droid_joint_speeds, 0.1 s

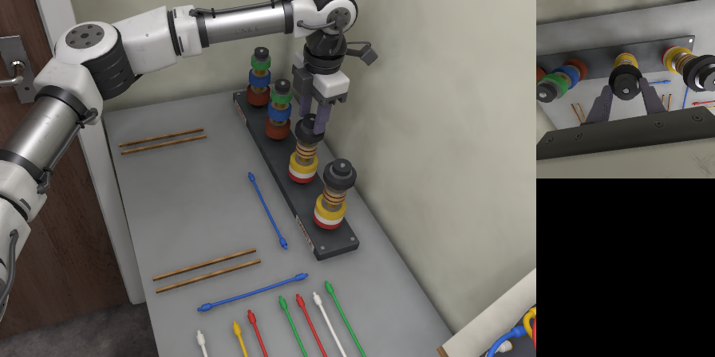R joints -30 98 84 70 -96 -98 163, 857 -65 996, 0 -1 -100, -42 -91 0, 44. Torso joints 631. Base. Camera 250 -369 1555, 57 36 -74, 61 -79 8

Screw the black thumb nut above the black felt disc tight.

[0.00, 0.01, 0.03, 0.01, -0.01, 0.02, -2.07, 0.60, 0.000, 0.000, 0.000, 0.00]
